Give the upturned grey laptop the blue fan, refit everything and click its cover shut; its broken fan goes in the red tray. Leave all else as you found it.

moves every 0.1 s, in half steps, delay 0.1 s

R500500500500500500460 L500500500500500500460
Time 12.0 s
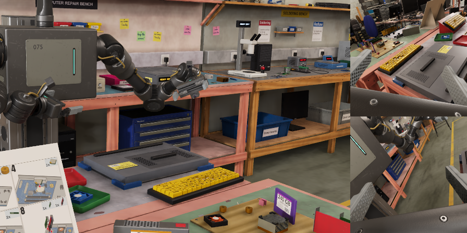C513 R416586648542507590585531458110e327604596 L517585713489507401410542513110e479611815

R506502501500500500460 L496504495502500501460
R518506502497500501460 L490510489506500501460
R540512504494502501460 L480522476517502503460
R564520507492504502460 L470534460526504504460
R585528511489504503467 L460546447534506507460
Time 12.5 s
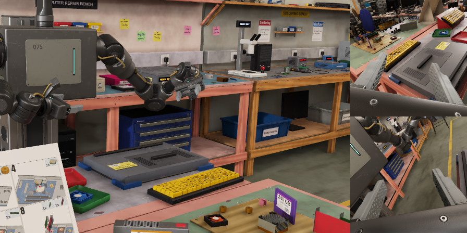C513 R421587649543509590585531457064e331604595 L514588710488515402410539517059e480610815

R600532510483506504500 L453552443537506509460
R604534511481508504500 L452552442539504510463
R606534512478508505500 L450552443539504510500
R602534510477508507500 L452550444538506507500
R599534507475510506500 L453550447538506507500
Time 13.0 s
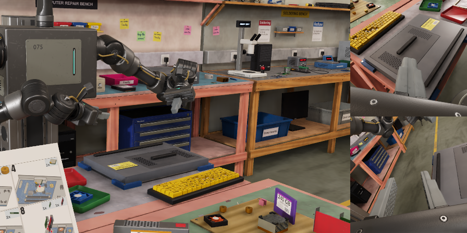C513 R447596652546524585581527448039e353599596 L502602695482544412408524531000e495599810

R596534508475512506500 L456548449535504508500e575460422
R592532508472512506500 L459544453532504508500e560488403
R592532508472510506500 L457540455532504508500
R596532505470512507500 L464536459530504505500e543504390
R600536506467514508500 L468532464526504504500e533496405
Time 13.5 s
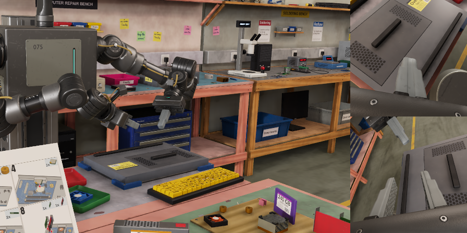C513 R471605654551545573576518437039e374590599 L491614682475567430409507540000e513592788

R597532504464514508500 L477522476520504503500e522490434
R587530504467512508500 L485512486512502503500e514492459
R572524502470512507500 Le506496483
R556520502475510506500 L497502498
R538512500483508504500
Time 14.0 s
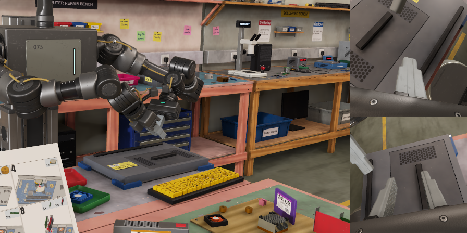C513 R493612655553567552568504427039e395577609 L487618677472574439409500542000e518590773

R522508499490504501500
R510502499
hold
hold
R500502500 L500502500
R500510500 L499514502e500494512
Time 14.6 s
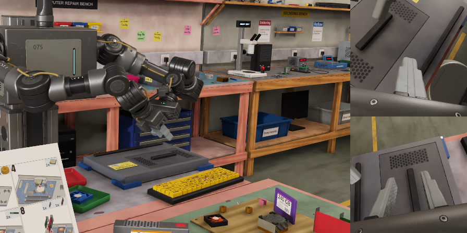C513 R497614655554570547566500425039e401573613 L486618677472574439409500542000e518591773

R499522502 L499528502e499492521
R496542502 L498544503e496496526
R496556502500502500500 L498552503e493502522
R497556501 L499546502e494506517
R500544500 L500534500
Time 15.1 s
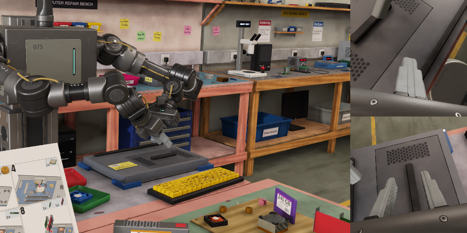C513 R497622655554570547566500425039e400578614 L486626678472574439409500542000e518590777

R500532500 L500526500
R500520500 L499524502
hold
L499526502
hold
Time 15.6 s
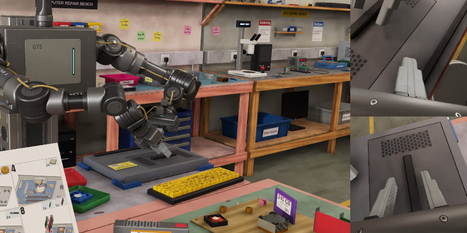C513 R497629656554570546565500424039e399582615 L486630678472573438409501542000e516591780

R503502499500500500461
hold
hold
hold
hold
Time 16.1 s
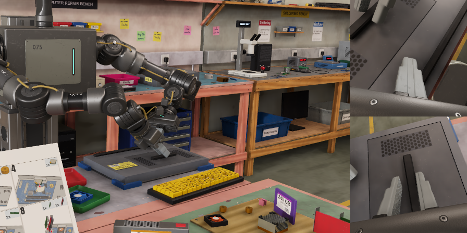C513 R497629655555570546565499424018e399582615 L486630678472573437409501542000e516591780

hold
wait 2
R498494503
R498486503 L498528499
R498474503
R498460503
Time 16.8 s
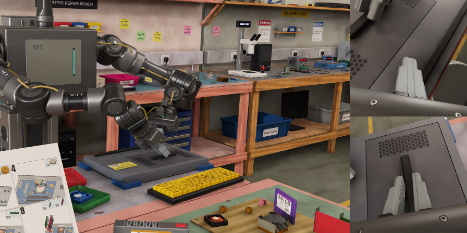C513 R497628655555570546565499424014e399582615 L486630678472573437409501542000e516591780

R501472498
R505484496
hold
hold
hold
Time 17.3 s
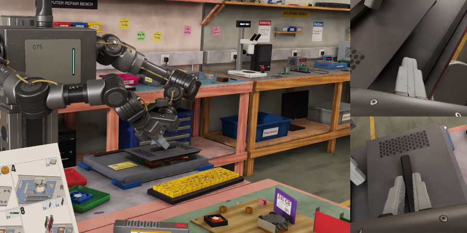C513 R497622656554570546565499424014e399578614 L486630678472573437409501542000e516591780

hold
hold
hold
R506504494
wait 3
L498516499
R502504497 L501500503
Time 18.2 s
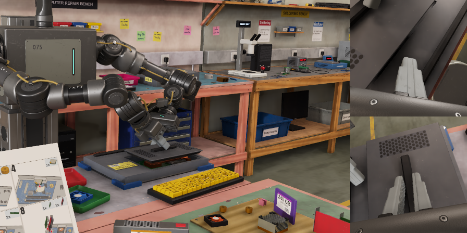C513 R497622655554570546565499424014e400578614 L486630678472573437409501542000e516591780

R495502490 L505474515
R480500483 L514446530
R459496467500500500500 L526426549
R442498452 L536422560
R430500438e435520450 L548428567
